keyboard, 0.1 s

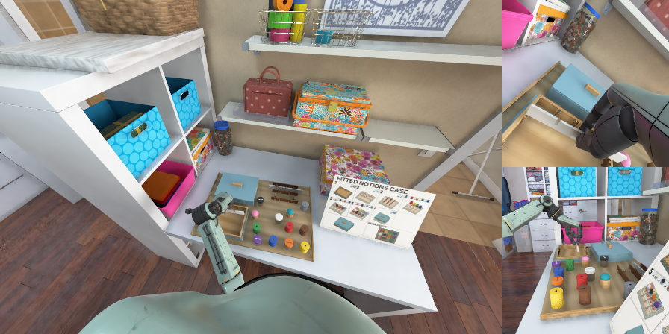R -140 786 452, 7 99 9, 29 -11 95, 0, tips 19 47 149, 22 66 150, 8 52 84, -13 49 75. Base. Head 33 46. Camera 878, 0 72 70, 100 0 0

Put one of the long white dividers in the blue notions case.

> d1 f3 w2 e1
